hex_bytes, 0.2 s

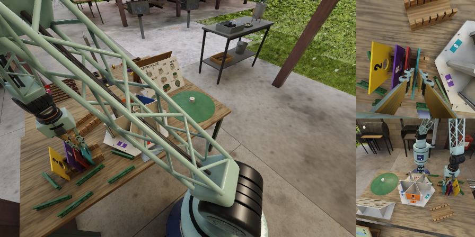R -570 694 417, 0 100 0, 80 0 60, 12. Base. Camera 848, 0 74 67, 100 0 0

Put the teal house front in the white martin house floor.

800800800800800800FF1800800800
